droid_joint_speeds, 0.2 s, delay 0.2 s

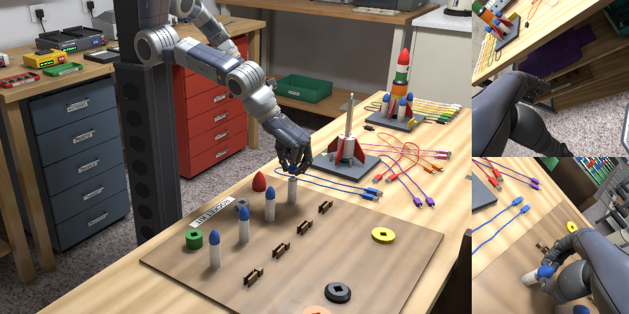R joints 72 -4 -53 83 12 -46 -26, 453 -265 897, 0 0 -100, 100 0 0, 14, tips 15 32 124, 23 61 126, 6 59 125, -10 43 56, -22 42 51. L joints 66 -41 18 94 58 -62 -112, 125 254 856, 0 0 -100, -100 0 0, 96, tips 15 12 123, 21 -106 124, 4 -106 125, -13 -107 122, -28 -104 102. Torso joints 813. Base. Camera 724 -1224 1428, -36 82 -45, 92 39 -1

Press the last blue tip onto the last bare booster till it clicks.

[0.00, 0.02, -0.01, -0.01, 0.01, 0.00, 0.01, 1.00, 0.000, 0.000, 0.000, 0.000, 0.000, 0.000, 0.000, 0.000, 0.000, 0.000, 0.000, 0.000, 0.000, 0.000, 0.000, 0.00, 0.00, 0.00, 0.00, 0.00, 0.00, 0.00, 0.00, 0.000, 0.000, 0.000, 0.000, 0.000, 0.000, 0.000, 0.000, 0.000, 0.000, 0.000, 0.000, 0.000, 0.000, 0.000, 0.000, 0.000, 0.000, 0.00]
